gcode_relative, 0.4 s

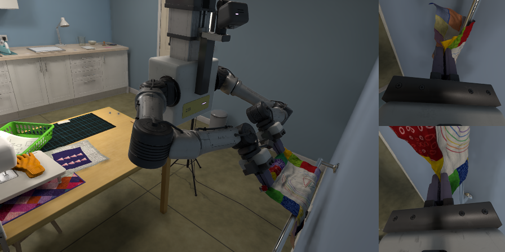R 535 -191 462, 71 1 -70, 70 1 71, 2. L 498 25 472, 71 1 -70, 70 1 71, 2. Base. Camera 668 -842 946, -52 72 -46, 78 62 9

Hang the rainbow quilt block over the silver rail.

T1 G91 G1 X2.9 Y1.1 Z-52.1 A-0.1 B-4.3 C0.0 S0.0
T2 G91 G1 X3.2 Y0.2 Z-72.1 A0.1 B-4.5 C-0.2 S0.0
